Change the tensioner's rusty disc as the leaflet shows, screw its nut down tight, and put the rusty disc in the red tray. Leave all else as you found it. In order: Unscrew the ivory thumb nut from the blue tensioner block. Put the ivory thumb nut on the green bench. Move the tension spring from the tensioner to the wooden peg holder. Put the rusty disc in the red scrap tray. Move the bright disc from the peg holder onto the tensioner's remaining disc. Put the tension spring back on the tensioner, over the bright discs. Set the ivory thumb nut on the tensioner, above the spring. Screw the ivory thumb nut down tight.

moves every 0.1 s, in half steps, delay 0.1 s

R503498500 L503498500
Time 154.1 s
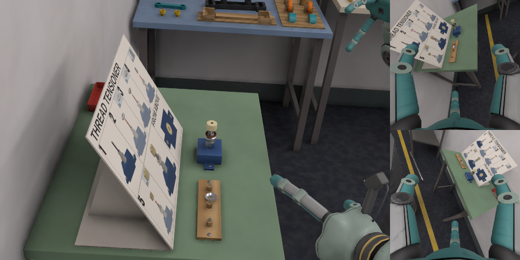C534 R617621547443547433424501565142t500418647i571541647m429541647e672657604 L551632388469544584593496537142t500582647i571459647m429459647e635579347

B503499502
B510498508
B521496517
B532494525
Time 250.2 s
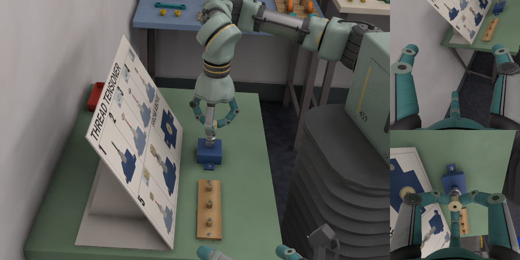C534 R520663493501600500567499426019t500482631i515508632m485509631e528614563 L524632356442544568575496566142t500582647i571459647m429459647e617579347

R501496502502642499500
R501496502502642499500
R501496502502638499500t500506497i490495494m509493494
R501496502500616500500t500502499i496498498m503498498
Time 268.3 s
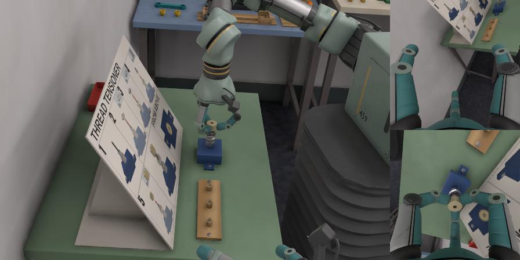C534 R520663493500600500402500517019t500482631i516508631m485509631e532595562 L524632356442544568575496566142t500582647i571459647m429459647e617579347

R501496502500646500500
R501496502500646500500
R501496502500646500500
R501496502500646500500
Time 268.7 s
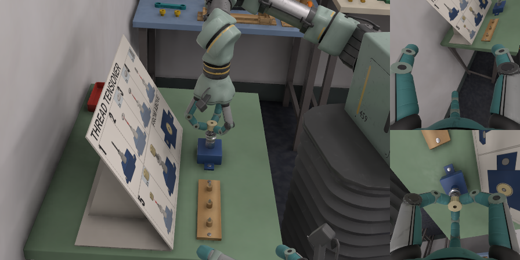C534 R520663493501600500445501584019t500482631i516508631m485509631e532598563 L524632356442544568575496566142t500582647i571459647m429459647e617579347

R501496502500646500500
R501496502500646500500
R501496502502646499500e491528494
R501496502502646499500
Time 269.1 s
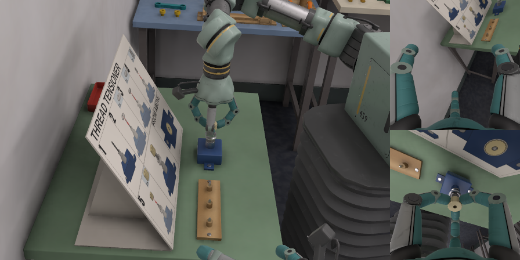C534 R520664493501600499524500597019t500482631i516508631m485509631e531601563 L524632356442544568575496566142t500582647i571459647m429459647e617579347

R501496502502646499500
R501496502500646500500
R501496502500646500500
R501496502500646500500
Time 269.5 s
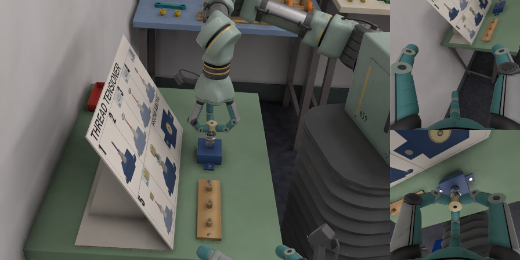C534 R520664493501600500587500549019t500482631i516508631m485510631e530606563 L524632356442544568575496566142t500582647i571459647m429459647e617579347

R501496502502646499500i480490485m517487485
R502496503502646499500
R502496503502646499500
R502496503500644500500
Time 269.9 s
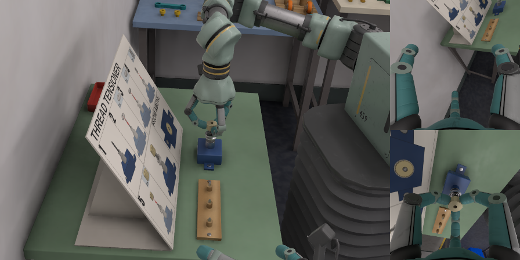C534 R520664493501600500595499469019t500482631i516508631m486510632e529610563 L524632356442544568575496566142t500582647i571459647m429459647e617579347

R502496503500644500500
R502496503500630500500
R502496503500606500500i480491484m516486484
R502496503500572500500t500512492i481493486m513486487
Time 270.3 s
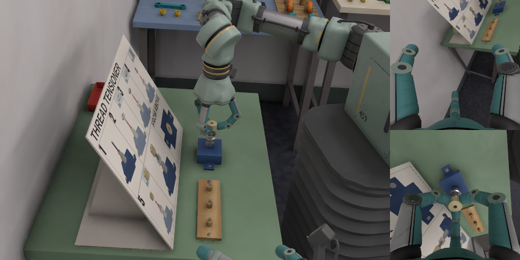C534 R520664493500600500544500410019t500483631i517507631m486510631e528615563 L524632356442544568575496566142t500582647i571459647m429459647e617579347

Rt500513491i480493485m514485486
Rt500514490i479492484m515485485
hold
Ri479493484
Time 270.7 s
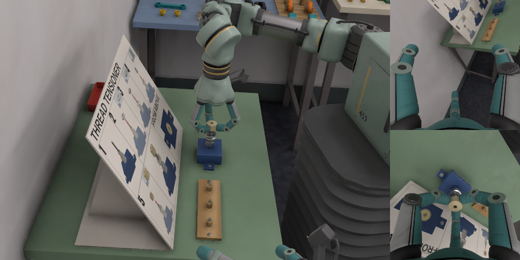C534 R520664493500600500515500401019t500483631i517507631m486510631e528617562 L524632356442544568575496566142t500582647i571459647m429459647e617579347

hold
R504496502500506500500
R504496502500532500500
R504496502500564500500m514484485
R502496503500596500500
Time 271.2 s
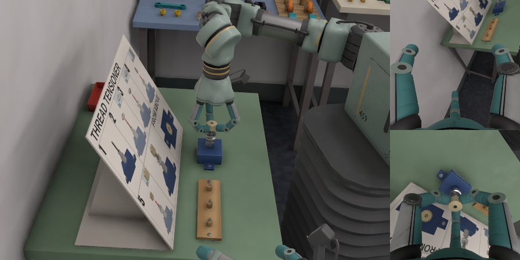C534 R520664493500600500507500400019t500483631i517507631m486510631e528617562 L524632356442544568575496566142t500582647i571459647m429459647e617579347

R502496503500614500500
R504496502500604500500
R503496500500582500500
R503496500500548500500
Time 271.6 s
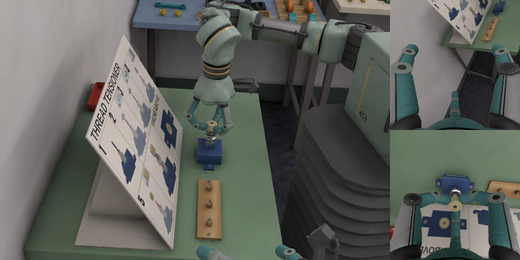C534 R520664493500600500452500412019t500483631i517507631m486510631e527621561 L524632356442544568575496566142t500582647i571459647m429459647e617579347

R503496500500524500500i478495484m514483485
hold
hold
Rm513482485
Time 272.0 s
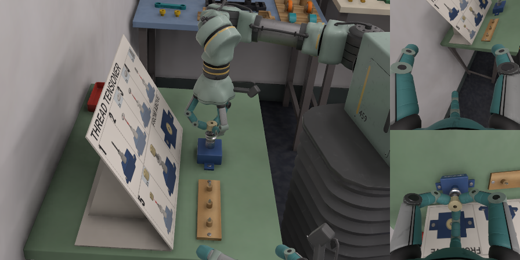C534 R520664493501600500439500420019t500482631i517507631m486510631e527623561 L524632357442544568575496566142t500582647i571459647m429459647e617579347

hold
R503496500500510500500e496510495
R503496500500526500500e496526491 Le494504499
R503496500500536500500
R503496500500538500500i477496484m513481485
R503496500500530500500
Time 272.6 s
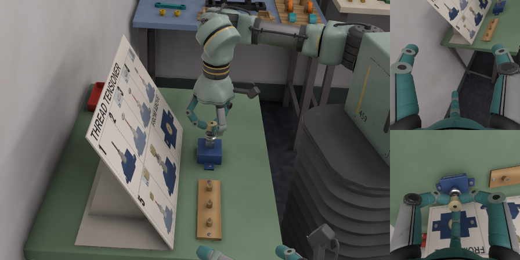C534 R520664493501600500432500427019t500482631i517507631m486510631e527625560 L524632356442544568575496566142t500582647i571459647m429459647e617580347

hold
hold
hold
Ri477497483m512480484
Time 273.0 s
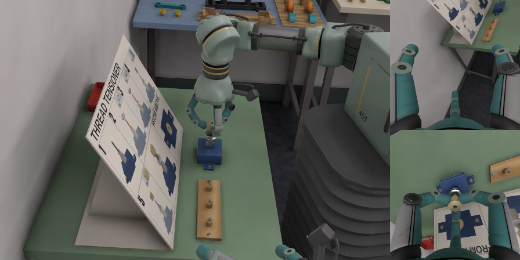C534 R520664493501600500424501435019t500482631i517507631m486510631e527630559 L524632356442544568575496566142t500582647i571459647m429459647e617580346

hold
Rt500511493i482495488m512486488
Rt500504498i493499497m504495497
Rt500499500i501500500m499500500
Rt500498500i502501500m498501500
Rt500496500i503502500m497501500
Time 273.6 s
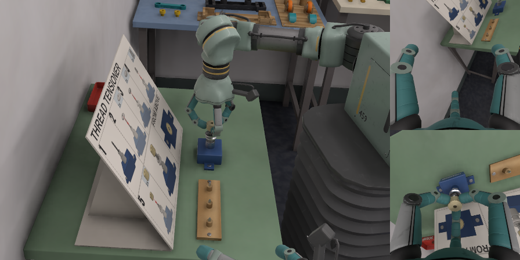C534 R520664493501600500423501436020t500482632i517506632m486511632e527630559 L524632356442544568575496566142t500582647i571459647m429459647e617580346

Ri503502500m497501500
Ri501501500
Rt500499500i500501500m498500500
R502498503498494501500t500499500i500502500m498500500
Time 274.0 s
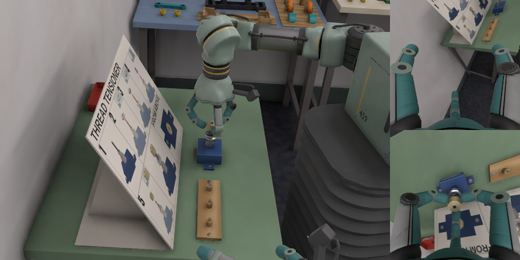C534 R520663493501600500423501436027t500478632i520508632m483513632e526630558 L524632356442544568575496566142t500582647i571459647m429459647e617580346

R502498503498466501500i500503501
R502498503498430501500t500499501m498500501e501490504
R502498503500394500500
R501498502500372500500m499499500
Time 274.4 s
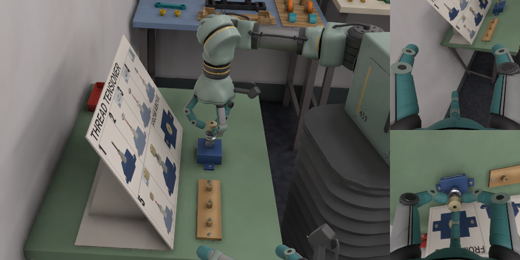C534 R520663493500600499439500421030t500477632i520511632m481512632e527629559 L524632356442544568575496566142t500582647i571459647m429459647e617580347

R501496502500360500500
R501496502498360501500t500505500i496498500m504497500
R502498503498382501500t500509500i493496500m507496500
R502498503498412501500t500505498i494497497m506497497
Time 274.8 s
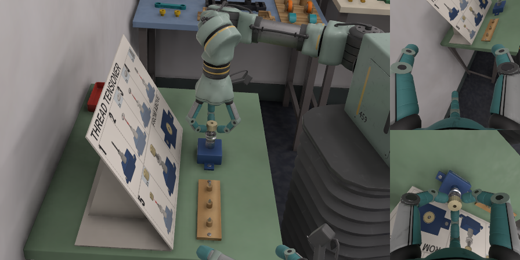C534 R520663493501600500511500401026t500479633i518510633m482511633e527623561 L524632356442544568575496566142t500582647i571459647m429459647e617580347

Rt500509494i488493491m512493491
R501498502500488500500t500513489i482489484m519490484
R501496502500528500500t500514489i482488484m520490483
R501496502500560500500t500514490m520490484
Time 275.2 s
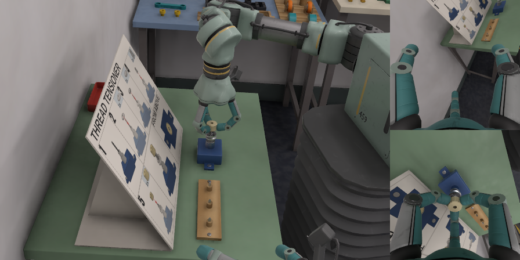C534 R520664493501600500537500407019t500483632i514510631m484508631e527621562 L524632357442544568575496566142t500582647i571459647m429459647e617580347

R501496502500586500500i482488485
R501496502500598500500m518489485
R504496502500600500500
R504496502500594500500i478492484m515486485
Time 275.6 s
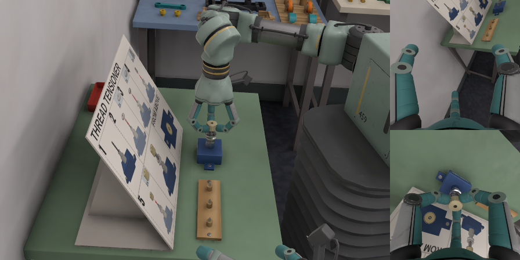C534 R520664493501600500492500400020t500482632i518505631m488512631e527623561 L524632356442544568575496566142t500582647i571459647m429459647e617580347

R504496502500580500500i477495484m514484485e497526490
R503496500500566500500m513482484
R501496502500542500500i476499484m512480484
Rm511478484
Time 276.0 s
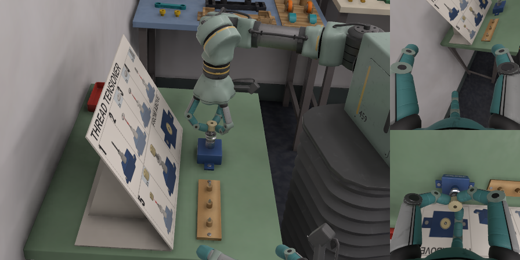C534 R520664493501600499451500413020t500483632i519501631m490516631e527627560 L524632357442544568575496566142t500582647i571459647m429459647e617580347

R501496502i475502484m510477484
R501496502500504500500
Ri475503485m510475484
hold
Ri475504485m510473483
Rt500507495i488498493m508487491
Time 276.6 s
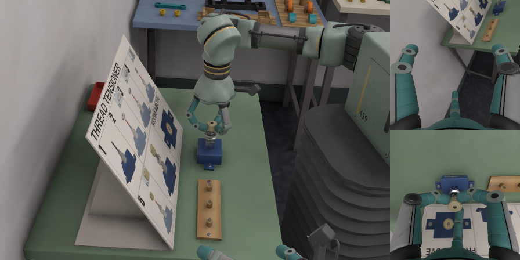C534 R520664493501600499446500416020t500483632i518502631m489516631e527628559 L524632356442544568575496566142t500582647i571459647m429459647e617580346

Rt500500499i500499500m501500500
Rt500499500i502500500m499501500
Rt500498500i503502500m497502500
Rt500497500i503503500m496502500
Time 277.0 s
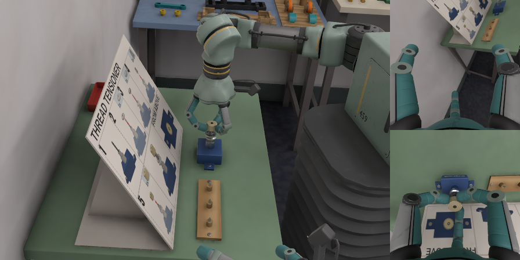C534 R520663493501600499445500416023t500481632i519501631m489517631e527628559 L524632356442544568575496566142t500582647i571459647m429459647e617580347

Rt500497500m496502500
Ri502502500m497500500
Ri500505501m496497501
Rt500499500i499506501m496495501
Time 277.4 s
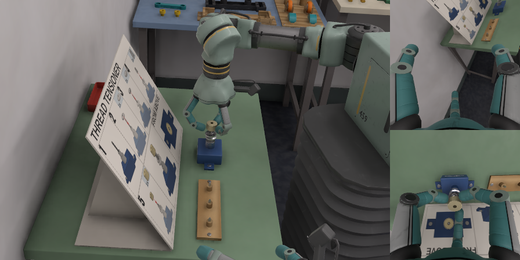C534 R520663493501600500445500416029t500478632i522504631m485518631e527628559 L524632356442544568575496566142t500582647i571459647m429459647e617580347

Ri499506501m496495501
R501488502t500492501i506507501m491501501
R501470502t500492501i506506501
R502448503500494507500m493502500
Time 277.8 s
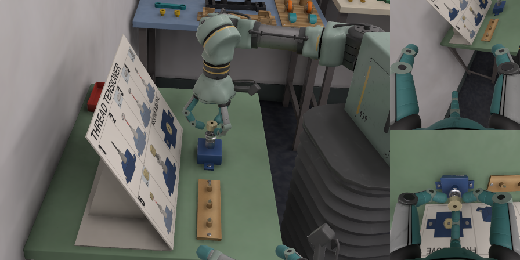C534 R520663493501600500445500416037t500473633i523512632m478514633e527628559 L524632356442544568575496566142t500582647i571459647m429459647e617580347

R505428506502484516500
R511418515503474528500
R517414527503468532500
R523418542506466535500
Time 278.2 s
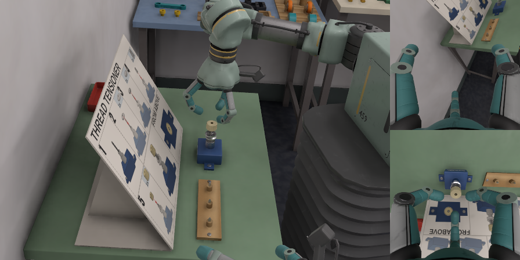C534 R520652494491600500453496412045t500469633i526515633m473515633e527619559 L524632356442544568575496566142t500582647i571459647m429459647e617580347

R527424552507464534500
R529432558509466533500
R528444556509470530500
R523456550508476524500e535452549
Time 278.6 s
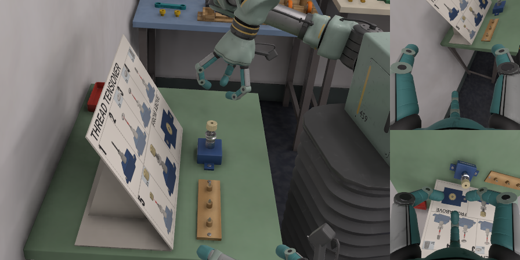C534 R523640502472596500473492404045t500469633i526515633m473515633e531607567 L524632357442544568575496566142t500582647i571459647m429459647e617580347

R518470539506484518500e529464541
R512480526504490512500
R508490514
hold
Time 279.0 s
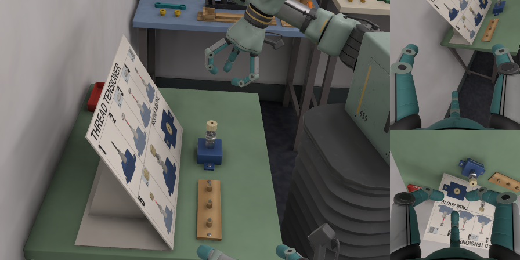C534 R526635508462592500483493402045t500469633i526515633m473515633e536601574 L524632357442544568575496566142t500582647i571459647m429459647e617580346

hold
hold
hold
hold
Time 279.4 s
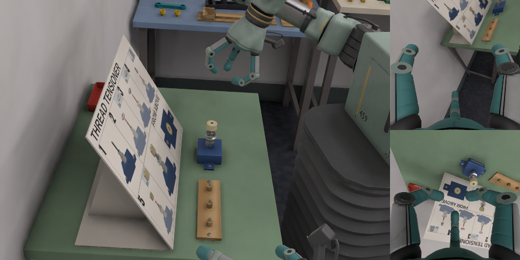C534 R526635508461592500483493402045t500469633i526515633m473515633e536600574 L524632356442544568575496566142t500582647i571459647m429459647e617580346

hold
hold
hold
hold
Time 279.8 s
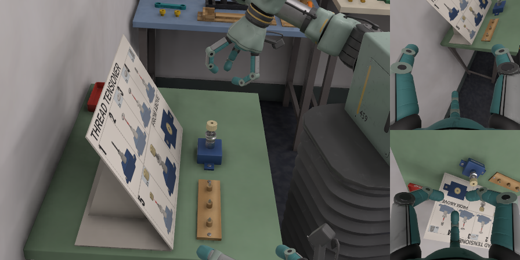C534 R526635508461592500483493402045t500469633i526515633m473515633e536600574 L524632356442544568575496566142t500582647i571459647m429459647e617580346

done
